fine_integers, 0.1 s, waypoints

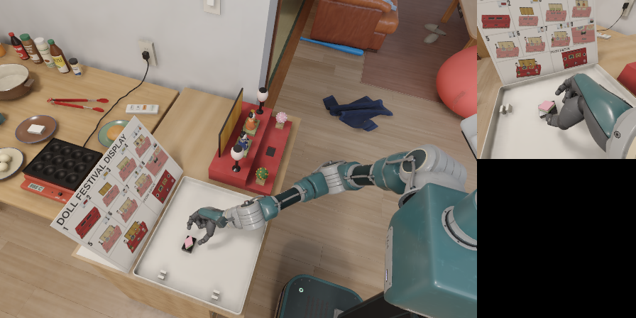R 587 -7 66, 36 54 -76, 84 -55 0, 31, tips 15 15 124, 15 79 125, 6 44 74, -10 40 66, -22 39 59. Base. Camera 379 319 1004, 15 -57 -81, -95 -31 5
58731,-680,6566,-23546,-12683,-8649,3143,1491,1480,12403,1499,7862,12531,623,4385,7444,-974,3995,6615,-2152,3919,5935,0,0,0

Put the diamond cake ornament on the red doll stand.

59321,176,5284,-23645,-12585,-8727,2399,1491,1969,12402,1499,7377,12530,624,4387,7455,-976,4001,6569,-2097,3947,5857,-1,-9,1
